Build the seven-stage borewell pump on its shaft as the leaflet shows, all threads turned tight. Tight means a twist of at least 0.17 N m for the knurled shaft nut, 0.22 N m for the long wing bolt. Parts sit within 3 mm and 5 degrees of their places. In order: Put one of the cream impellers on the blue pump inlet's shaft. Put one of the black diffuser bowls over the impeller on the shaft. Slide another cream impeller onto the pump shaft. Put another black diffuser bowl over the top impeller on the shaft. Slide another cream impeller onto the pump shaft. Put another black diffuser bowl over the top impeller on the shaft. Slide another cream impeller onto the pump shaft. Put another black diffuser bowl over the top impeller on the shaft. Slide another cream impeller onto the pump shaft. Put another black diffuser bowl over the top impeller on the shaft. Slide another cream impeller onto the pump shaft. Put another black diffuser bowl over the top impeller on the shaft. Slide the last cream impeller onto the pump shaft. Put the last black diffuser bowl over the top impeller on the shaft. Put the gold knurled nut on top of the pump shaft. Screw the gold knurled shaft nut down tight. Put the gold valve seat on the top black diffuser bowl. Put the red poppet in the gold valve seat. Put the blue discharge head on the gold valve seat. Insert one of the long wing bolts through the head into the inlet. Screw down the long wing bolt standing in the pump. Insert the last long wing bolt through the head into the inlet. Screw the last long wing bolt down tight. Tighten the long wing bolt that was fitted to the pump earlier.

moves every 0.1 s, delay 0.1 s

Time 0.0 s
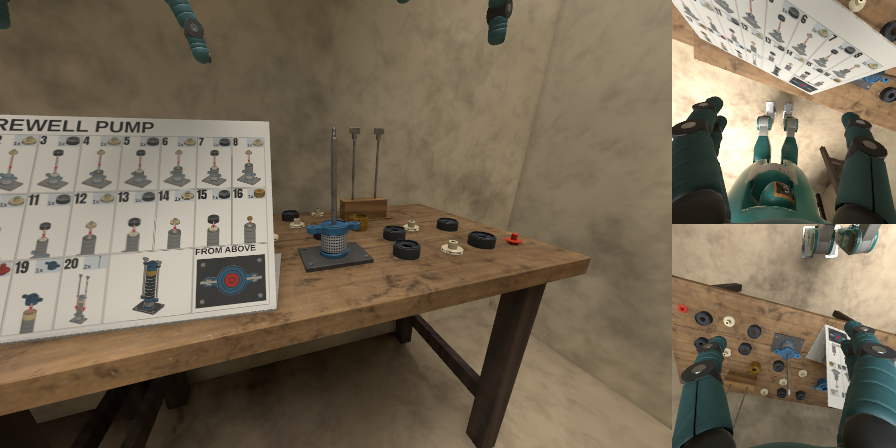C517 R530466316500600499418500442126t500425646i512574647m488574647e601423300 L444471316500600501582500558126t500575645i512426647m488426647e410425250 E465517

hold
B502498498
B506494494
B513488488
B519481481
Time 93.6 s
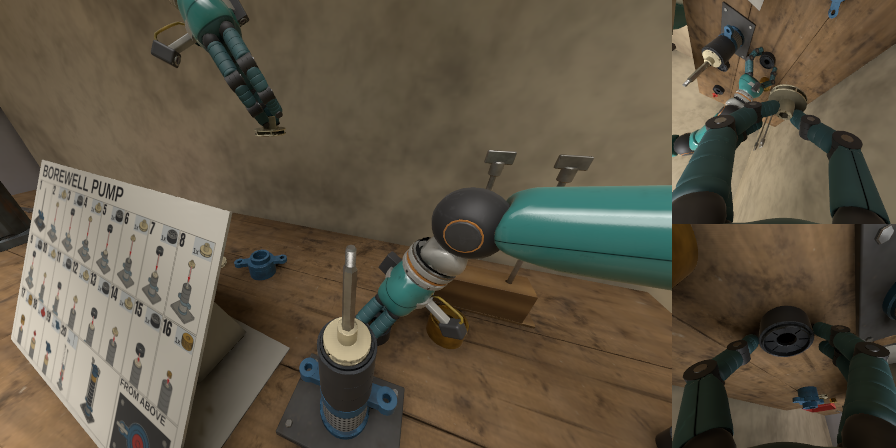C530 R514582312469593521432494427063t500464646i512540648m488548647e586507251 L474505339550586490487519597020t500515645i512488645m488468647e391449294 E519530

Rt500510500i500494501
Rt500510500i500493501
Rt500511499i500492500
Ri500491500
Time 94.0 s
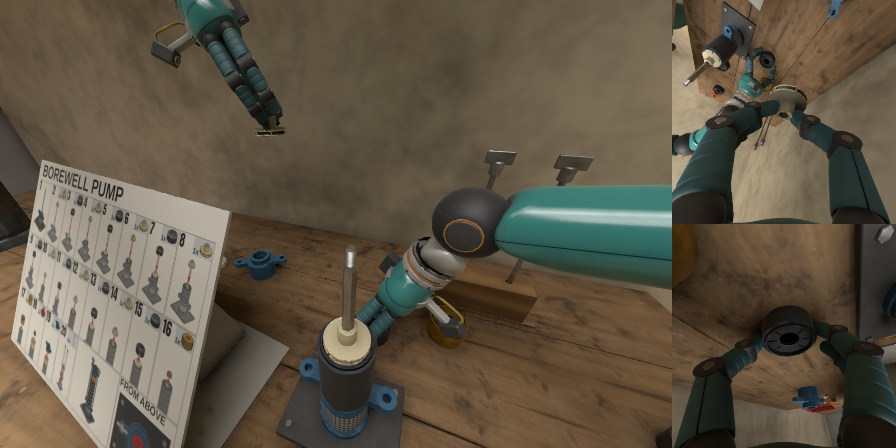C530 R514582312469593521432494427056t500471647i512540649m488549647e586507251 L474505339550586490487519597020t500515645i512488645m488468647e391449294 E519530

Rt500508499i500489500
hold
Ri500488499
hold
R500498500
R499488500
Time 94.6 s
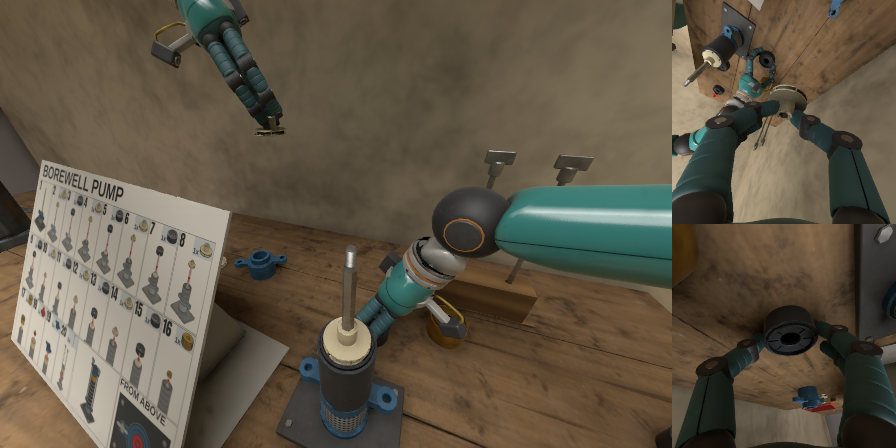C530 R514582312469593521432494427056t500472648i512540650m488549647e586506251 L474505339550586490487519597020t500515645i512488645m488468647e391449294 E519530

R498474501
R494462503
R489455506e501475513
R483453508
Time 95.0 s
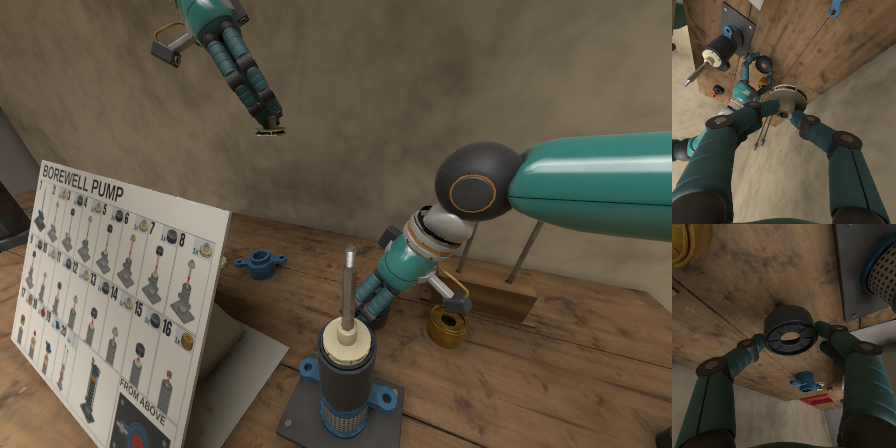C530 R512567313470593522432494427056t500472648i512540650m488549647e588499255 L474505339550586490487519597020t500515645i512488645m488468647e391449294 E519530

R479453509
R478453507
R479452502
R482452493
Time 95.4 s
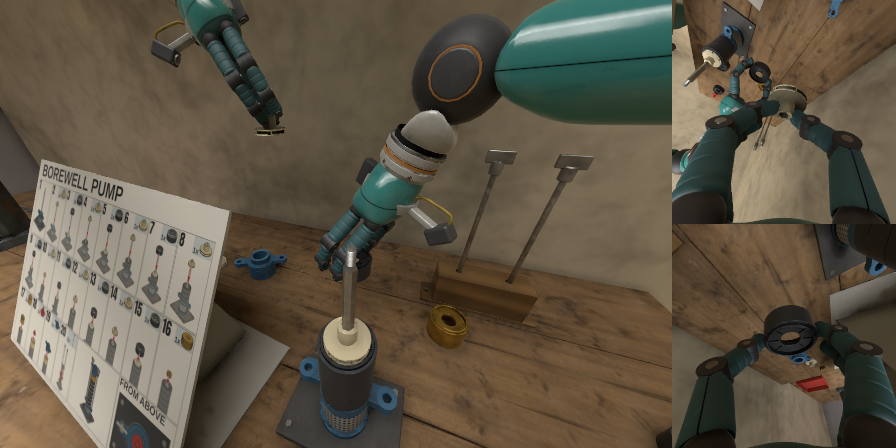C530 R503545316470593522432495427056t500472648i512540650m488549647e583488261 L474505339550586490487519597020t500515645i512488645m488468647e391449294 E519530

R487453484
R491456476
R494459471
R497461467
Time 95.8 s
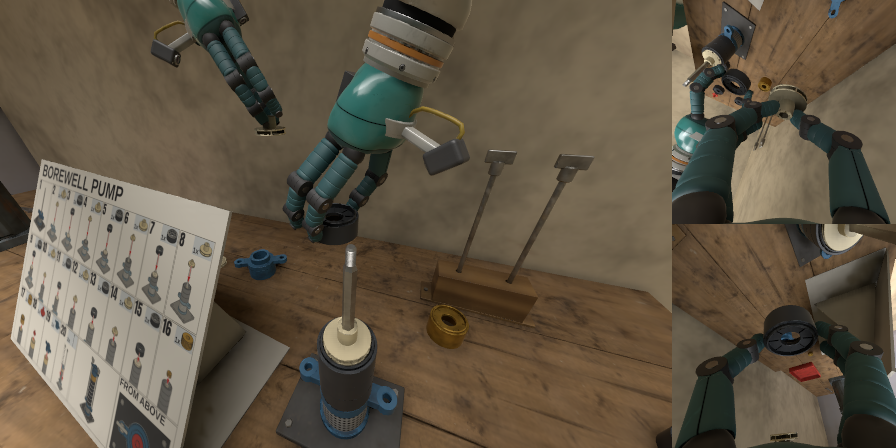C530 R498526306470593522431495427056t500472648i512540650m488549647e585478263 L474505339550586490487519597020t500515645i512488645m488468647e391449294 E519530

R498464465e510478497
R499467465e509478497
R499469467
R499482473
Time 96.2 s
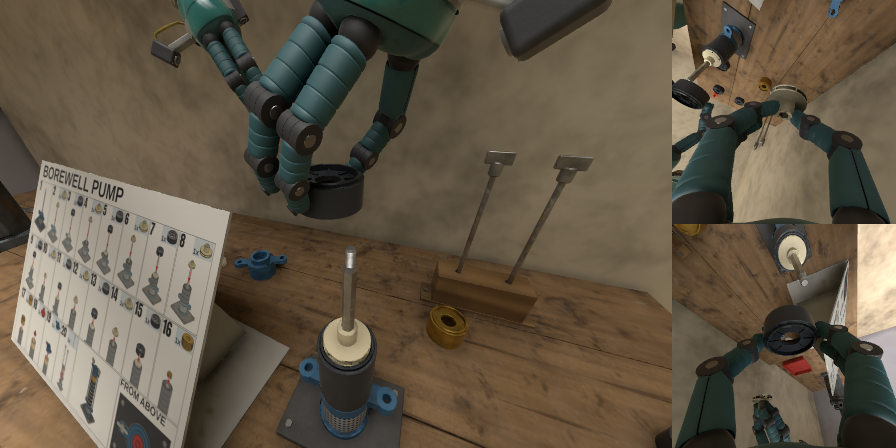C530 R498511291470593522431495427056t500472648i512540650m488549647e588469262 L474506339550586490487519597020t500515645i512488645m488468647e391450294 E519530

R499492481
R500498490
hold
hold
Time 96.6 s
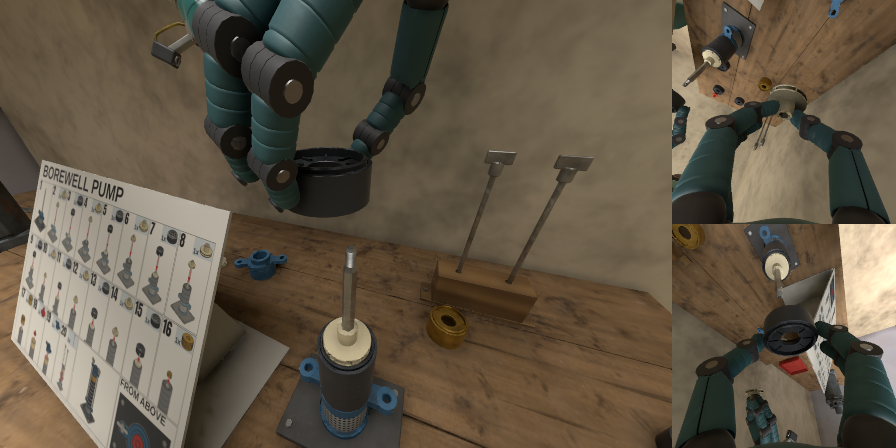C530 R498509285470593522431495427056t500472648i512540650m488549647e589468262 L474505339550586490487519597020t500515645i512488645m488468647e391450294 E519530

R500500500
R501501499
R507504497
R513509495
R511515496
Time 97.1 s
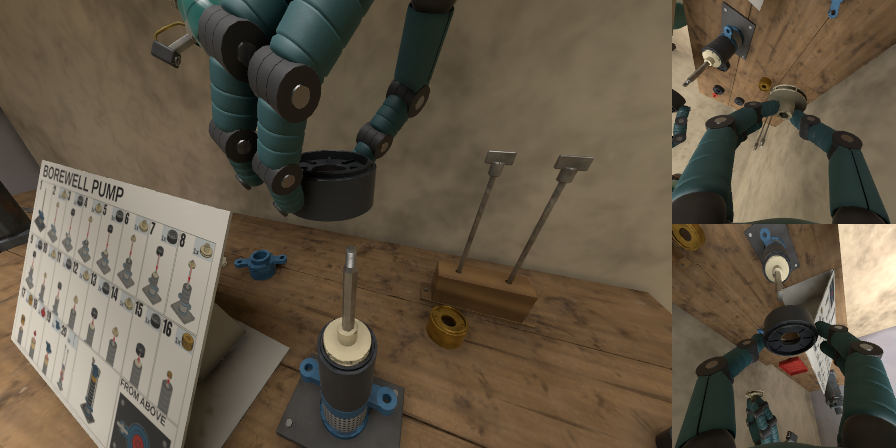C530 R500510284470593522431495427056t500472648i512540650m488549647e592469260 L474505339550586490487519597020t500515645i512488645m488468647e391449294 E519530

R505520498499500500500
R502520500
R501519501
R500525500
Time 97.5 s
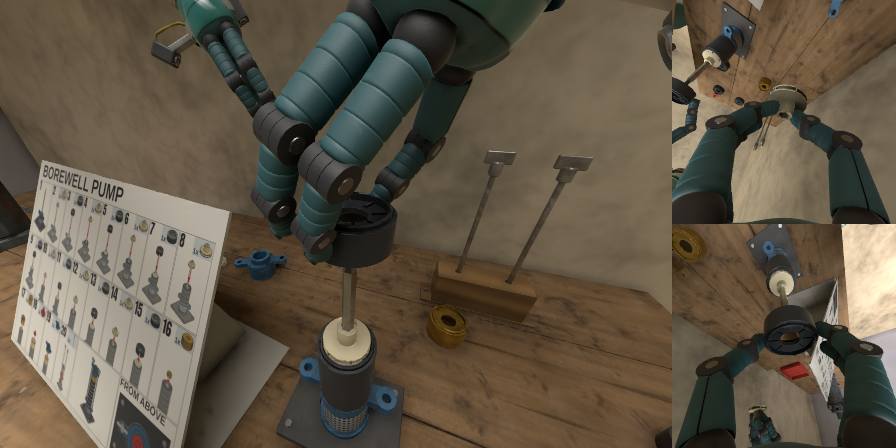C530 R503518284470593521431494427056t500472648i512540650m488549647e594475258 L474505339550586490487519597020t500515645i512488645m488468647e391449294 E519530

R500534500
R500538500
R500538500
R500533500
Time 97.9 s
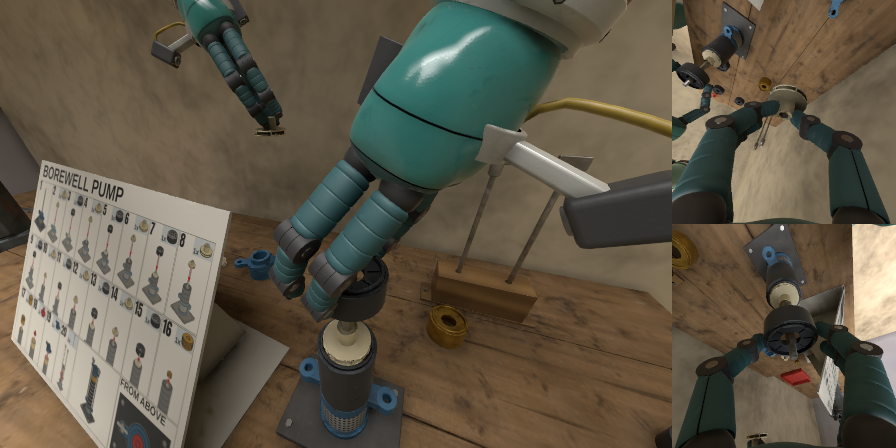C530 R502531284470593520432494427056t500472648i512540650m488549647e594482257 L474505339550586490487519597020t500515645i512488645m488468647e391449294 E519530

R500525500
R500513500
hold
R500500500
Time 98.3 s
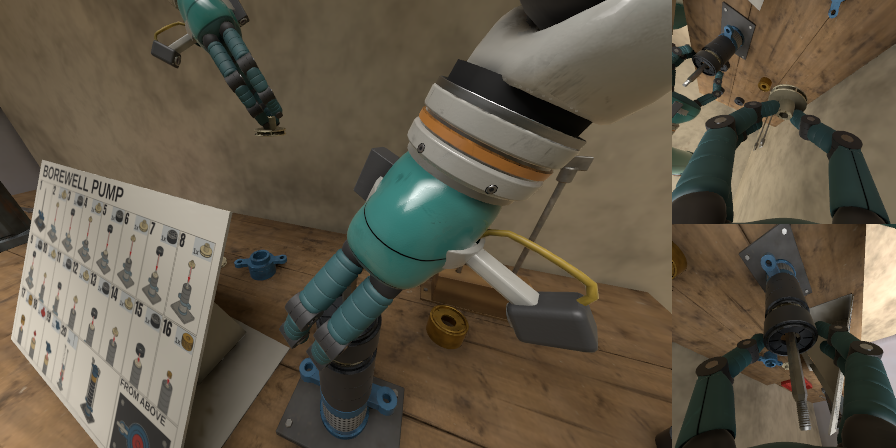C530 R502542284470593521432494427056t500472648i512540650m488549647e594489255 L474505339550586490487519597020t500515645i512488645m488468647e391449294 E519530

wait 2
R500502500
R500504500
R500507500
R500508500
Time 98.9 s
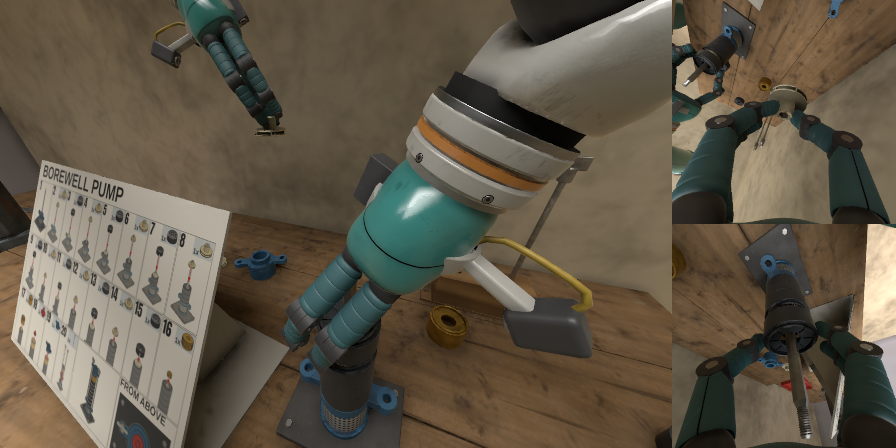C530 R502543284470593521432494427056t500472648i512540650m488549647e594490255 L474505339550586490487519597020t500515645i512488645m488468647e391449294 E519530

R500508500
R500507500
hold
R500503500
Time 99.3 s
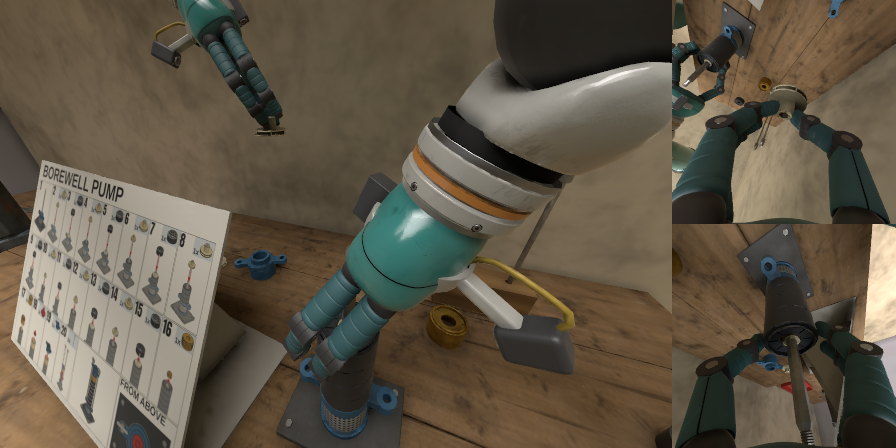C530 R502546284469593521432494427056t500472648i512540650m488549647e593491254 L474505339550586490487519597020t500515645i512488645m488468647e391449294 E519530

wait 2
R500502500t500505499i500491499
R500501500t500502500i500497500
R500500500t500499500i500501500m500501500
Rt500498500i500502500m500503500
R500500500t500496499i500503500m500504500
Rt500496499i500504500m500505500 L501499498
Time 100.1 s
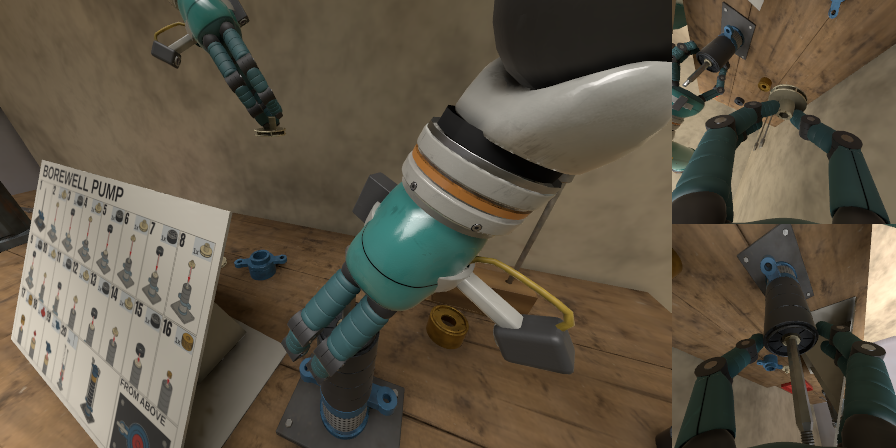C530 R502546284470593521432494427060t500470647i512543649m488551647e593491254 L474505339550586490487519597020t500515645i512488645m488468647e391449294 E519530

Rt500486498i500510499m500507500 L505500489
R500498499t500484499i500508498m500504500 L511500479
R503492497t500489499i500504498m500500499 L517500469
R507486495i500498498m500496500 L521500461
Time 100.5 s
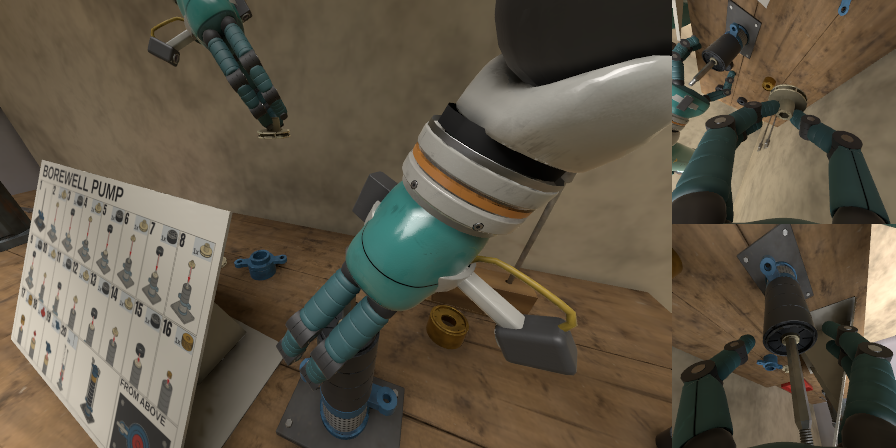C530 R503545283470593521432494427080t500456646i512551648m488557647e594491254 L478505332549586490487519597020t500515645i512488645m488468647e390449293 E519530

R509484494i500496499m500494500 L523500456499501500500
R510483494i500495499m500494500 L523500455
R513481493m500493500 L523501456e506492502
R518480491500500499500m500493500 L523501456
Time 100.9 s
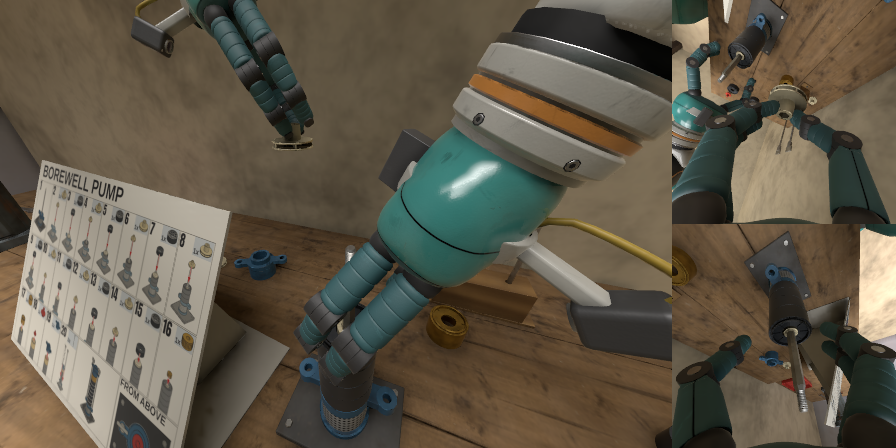C530 R508536280470593521432494427076t500454646i512546647m488549646e599485252 L489506311549586490488519597020t500515645i512488645m488468647e391446292 E519530

R529484488499500498500 L523501455
R540491487498500497500 L523501456
R547502488498500496500m500499500 L523502456
R549511489498500496500 L522503459499500501500
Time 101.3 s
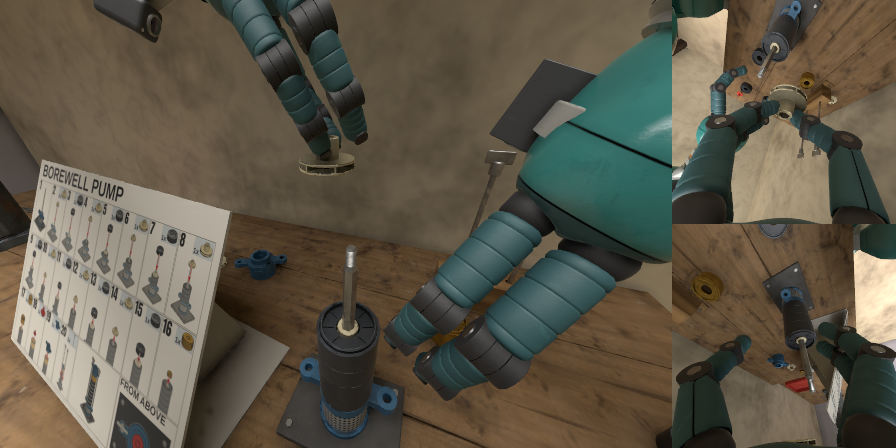C530 R524533275474594519431495428074t500454646i512545646m488545646e611479242 L500506292550586490488519597020t500515645i512488645m488468647e397444296 E519530

R550517491497500496500 L516507469
R549519491497500496500 L510511480
R547521491498500496500 L505508490
R546522491498500496500
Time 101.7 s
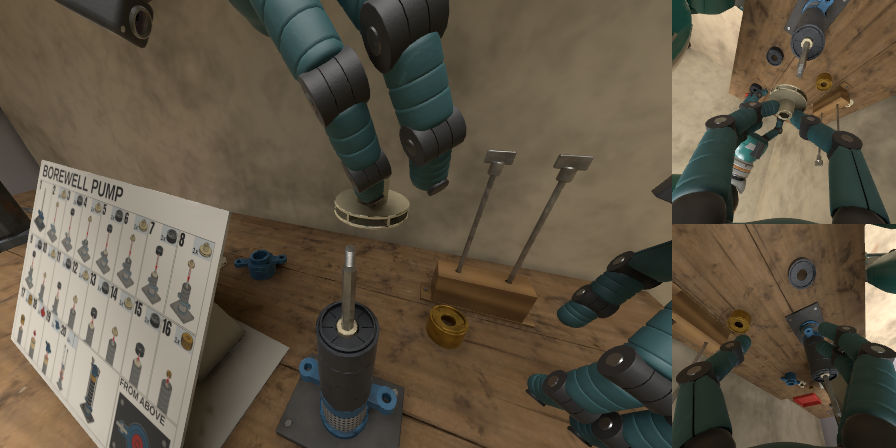C530 R546541271479596516431497428074t500454646i512545646m488545646e623477224 L505509282549587489487519597020t500515645i512488645m488468647e404444300 E519530

R546523488498500496500
R546523485498500496500
R544522481498501496500
R541522476497501496500e508488467
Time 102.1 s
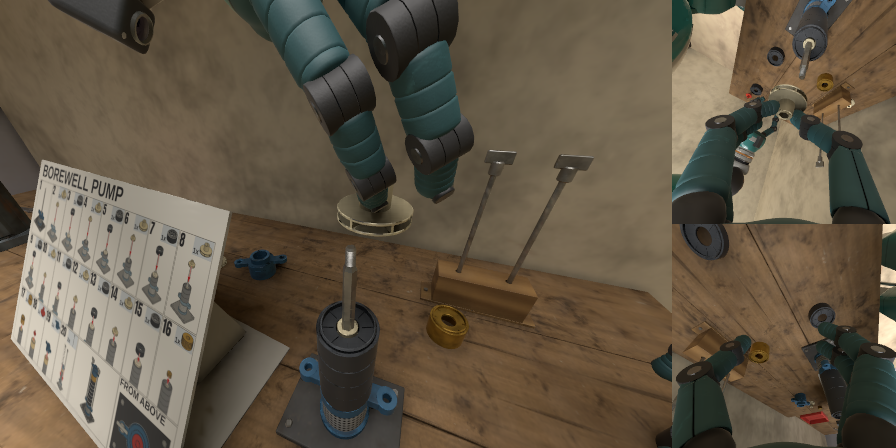C530 R566551265484598513430498428074t500454646i512545646m488545646e629474208 L505509282549587489487519597020t500515645i512488645m488468647e404444300 E519530

R535522469497500496500
R530521464498500496500
R525522460498500496500
R521523461498500496500
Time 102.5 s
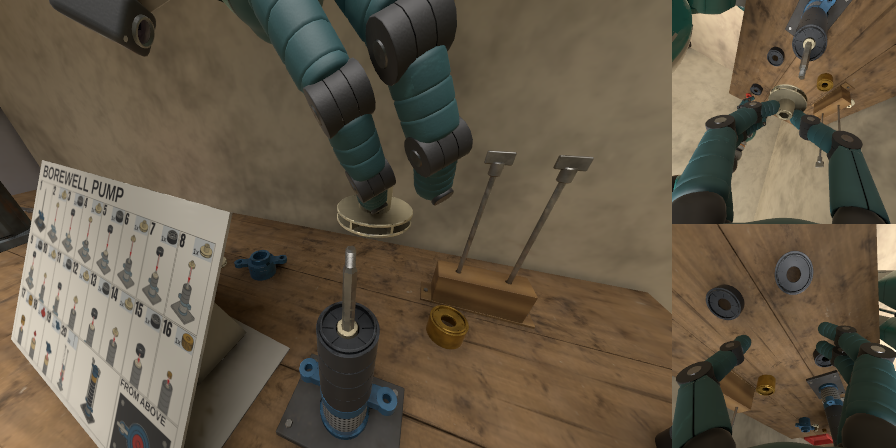C530 R579559252489599510430499428074t500454646i512545646m488545646e631471197 L505510282549587489487519597020t500515645i512488645m488468647e404444300 E519530

R514525473498500497500
R507524486
R502515495
R500505499
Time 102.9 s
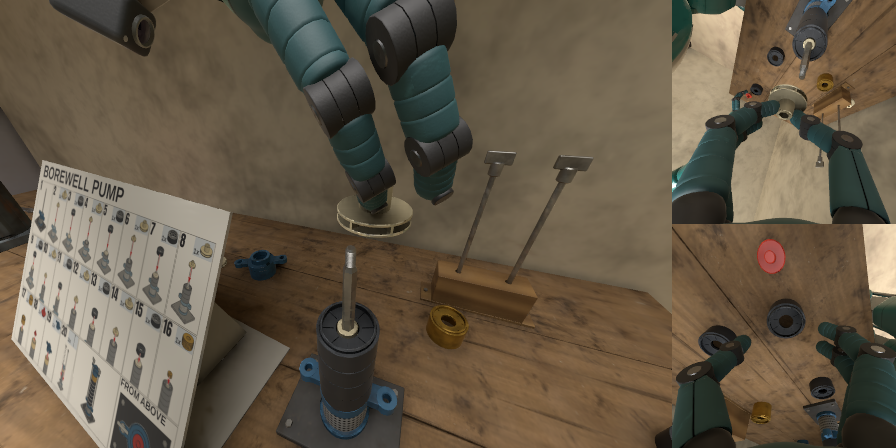C530 R584570241492599507430500428074t500454646i512545646m488545646e631471189 L505510282549587489487519597020t500515645i512488645m488468647e404444300 E519530

hold
hold
R499513501 L494504503501499499500
R498525502 L489507506501499497500
R498528501 L491511505500499497500e487504495
